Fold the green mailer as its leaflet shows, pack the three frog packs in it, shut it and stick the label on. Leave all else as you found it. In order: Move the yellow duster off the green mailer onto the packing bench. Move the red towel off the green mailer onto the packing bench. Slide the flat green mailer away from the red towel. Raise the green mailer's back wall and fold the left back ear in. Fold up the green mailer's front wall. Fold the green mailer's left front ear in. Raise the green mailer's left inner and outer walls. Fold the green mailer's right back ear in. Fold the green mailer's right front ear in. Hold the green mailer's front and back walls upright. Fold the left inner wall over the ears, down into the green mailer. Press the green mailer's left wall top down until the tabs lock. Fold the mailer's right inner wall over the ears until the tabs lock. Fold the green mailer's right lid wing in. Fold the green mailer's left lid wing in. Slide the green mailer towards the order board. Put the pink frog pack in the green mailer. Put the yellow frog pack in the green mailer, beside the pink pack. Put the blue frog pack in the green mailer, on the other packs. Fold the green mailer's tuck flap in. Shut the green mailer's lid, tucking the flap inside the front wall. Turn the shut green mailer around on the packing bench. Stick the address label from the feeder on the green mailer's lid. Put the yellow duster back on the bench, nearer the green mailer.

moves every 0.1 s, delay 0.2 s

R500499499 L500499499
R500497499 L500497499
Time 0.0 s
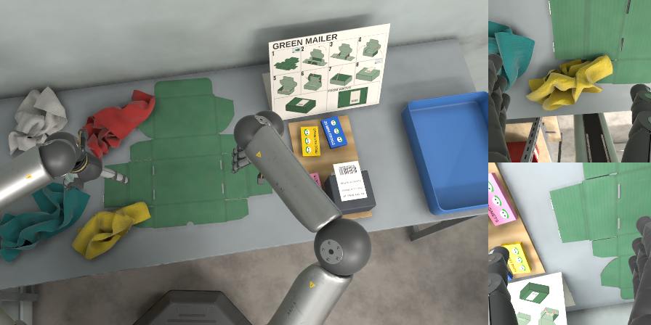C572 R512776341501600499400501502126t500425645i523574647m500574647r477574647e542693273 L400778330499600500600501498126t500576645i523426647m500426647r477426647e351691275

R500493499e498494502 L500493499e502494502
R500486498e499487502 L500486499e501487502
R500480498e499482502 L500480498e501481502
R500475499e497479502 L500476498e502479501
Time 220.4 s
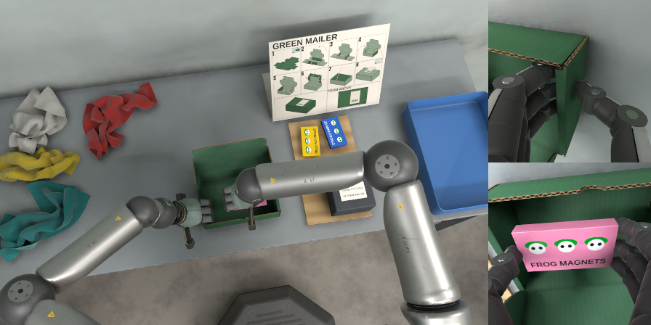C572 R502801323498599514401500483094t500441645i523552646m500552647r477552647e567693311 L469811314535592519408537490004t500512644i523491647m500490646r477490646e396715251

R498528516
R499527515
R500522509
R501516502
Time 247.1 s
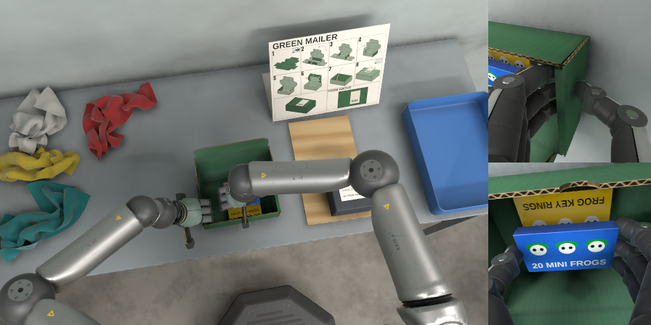C572 R498814326498599513402501483094t500441645i523553647m500553647r477553647e565709312 L469811314534592519408537490005t500512644i523491647m500490646r477491646e397714251

R501499499
hold
hold
hold
R502499500
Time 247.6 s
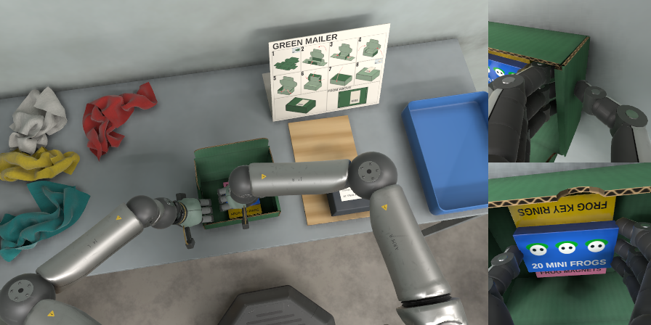C572 R498816326498599514402500482094t500441645i523553647m500553647r477553647e565711312 L469811314534592519408537490005t500512644i523491647m500490646r477491646e397715251

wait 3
R501500500t500514501i500493500m500493500r500493500
Rt500500499i500500501m500500501r500500501
Rt500499500i500501500m500501500r500501500 Lt500477488i500518491
hold
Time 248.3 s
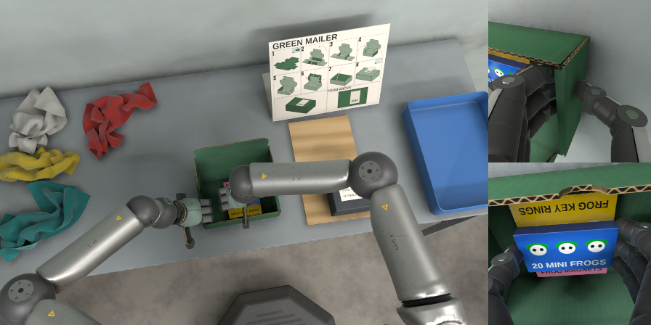C572 R498816327498599514402500482095t500441645i523553647m500553647r477553647e565711312 L469811314534592519408537490005t500512644i523491647m500490646r477491646e397715251

Rt500500501i500501500m500501500r500501500
Rt500500501
Rt500496500i500505500m500505500r500505500
Rt500495500i500507500m500506500r500506500
Rt500498500
Ri500503500
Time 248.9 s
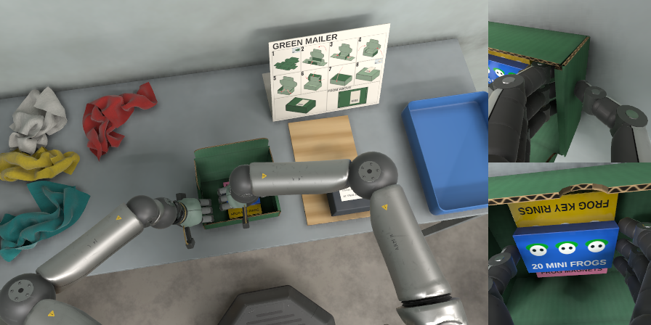C572 R498816327498599514402500482103t500437645i523558647m500558647r477558647e565711312 L469811314534592519408537489005t500513644i523491647m500490646r477491646e397715251

Rt500501500
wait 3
R502486495
R502474492
R502469491
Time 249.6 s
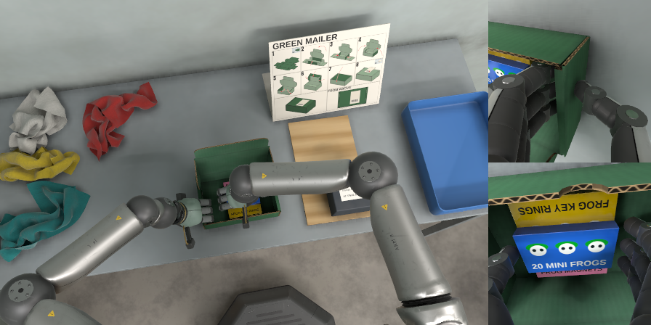C572 R498816327498599514402500482108t500436645i523562647m500561647r477561647e565711312 L469811314534592519408537489005t500513644i523491647m500490646r477491646e397715251

R503471490t500502500i500499500
R506470490t500506500i500496500m500496500r500497500
R508471490t500509500i500492500m500493500r500493500e508479500
R509471489500499500500t500511500i500490500m500490500r500490500e507470498
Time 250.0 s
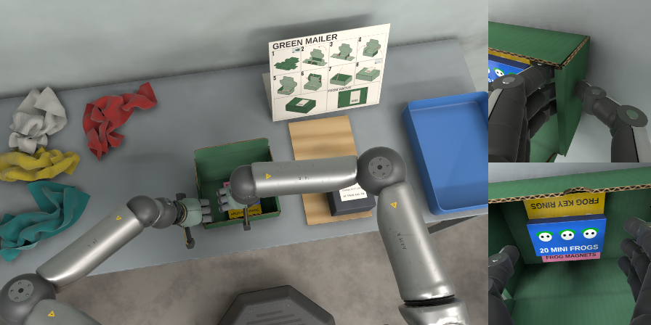C572 R499805323498599514402500482107t500436645i523562647m500561647r477561647e568704312 L469811314534592519408537489005t500513644i523491647m500490646r477491646e397715251

R509472489t500509500i500489500m500489500r500490500e504465495
R506483493t500507500i500489500m500489500r500490500e502478496
R502494497t500505500i500489500m500489500r500490500
Rt500506500i500490500m500490500r500489500
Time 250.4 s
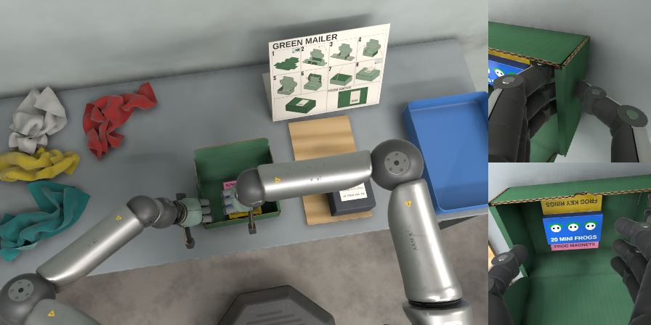C572 R502793319497599514402500482087t500446645i523551647m500551647r477552647e572692312 L469811314534592519408537489005t500513644i523491647m500490646r477491646e397715251

Rt500507500i500495500m500496500r500496500
Rt500509500i500496500m500497500r500496500
Rt500498500i500499500r500499500
Rt500504499i500495499m500494499r500494499
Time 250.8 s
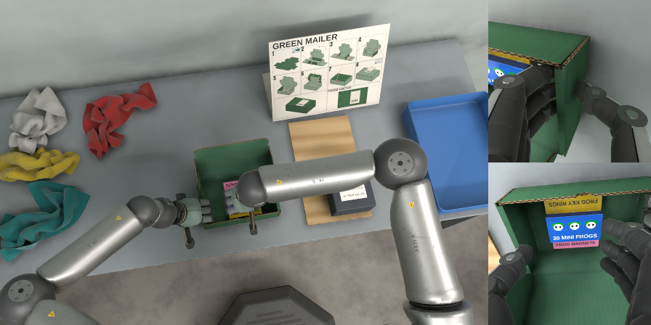C572 R503791319498599514402500482070t500452645i523540647m500540647r477541647e572690311 L469811314534592519408537489005t500513644i523491647m500490646r477491646e397715251

R501499500t500501500i500499500m500499500r500498500 L501499500 B499500500
R501499502t500504500 L501499502 B498500500
R501499504t500503500i500499500m500499500r500499500 L501499504 B496500500
R501499505t500510499i500495499m500495499r500495499 L501499506 B494500501
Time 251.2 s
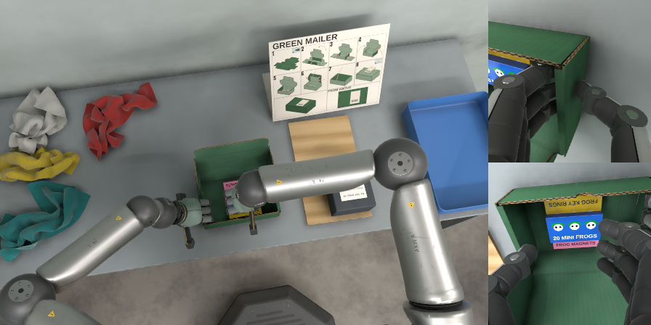C572 R503791318498599514402500482064t500455645i523537646m500537647r477537647e572690311 L469811314534592519408537490005t500513644i523491647m500490646r477491646e397715251

R501499506t500502500i500501500m500501500r500501500 L501499507 B492500501
R501499508t500501500r500502500 L500499508 B491501501
R501499510 L500499509 B489501500
R500499511t500499500i500501500 L500499511 B488500501
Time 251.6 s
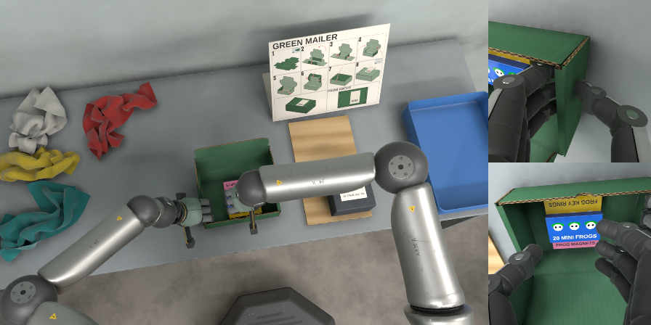C572 R503791319498599514402500481055t500462645i523535646m500535646r477535646e572690309 L469811315534592519408537489005t500513644i523491647m500490646r477491646e398715250

R500499512 L500499513 B487500501
R500499513 L500499514 B486501501
R500499514 L500499514 B485501501
R499499514 L500499514 B485500501
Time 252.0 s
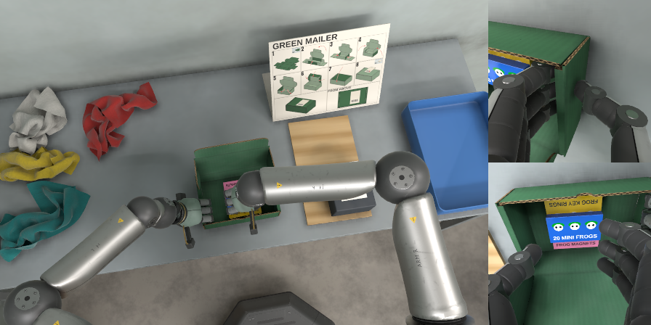C572 R503791319498599514402500481060t500461645i523538647m500538647r477538647e572691304 L469811314534592519408537489005t500513644i523491647m500490646r477491646e400715248

R500499515 L500499515500501500500 B484500501
R501499515 L500499516 B484501501
R500499516500501500500 L500499516 B483501501
R499499515 L499500515e509498511 B484500501
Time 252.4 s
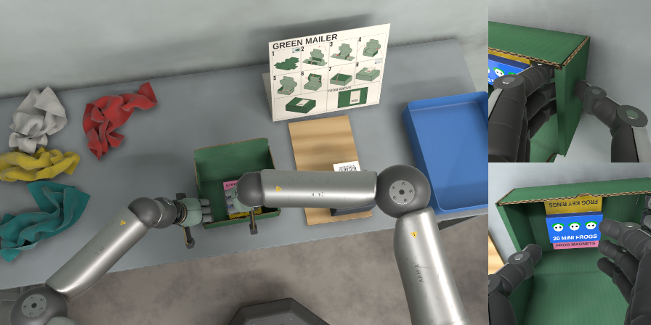C572 R503791319498599514402500481060t500461645i523538647m500538647r477538647e572692297 L469811314534592519408537489005t500513644i523491647m500490646r477491646e404715245

R500499514 L500500515 B484500501
R501499515 L500499515 B484501501
R500500514 L500499514 B485501501
R499499513 L500500513 B486500501
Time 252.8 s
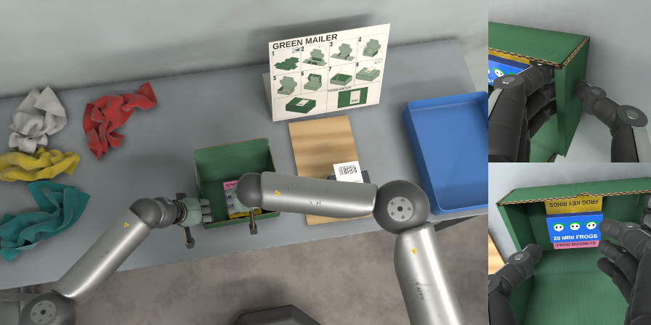C572 R503791319498599513402501482060t500461645i523538647m500538647r477538647e571692290 L469811314534592519407536489005t500512644i523491647m500490646r477491646e408714242

R500499512 L500500512 B487500501
R502499511e494499498 L500499511 B488500501
R501499509 L500500509 B490500501
R500499508 L500500508 B491500501
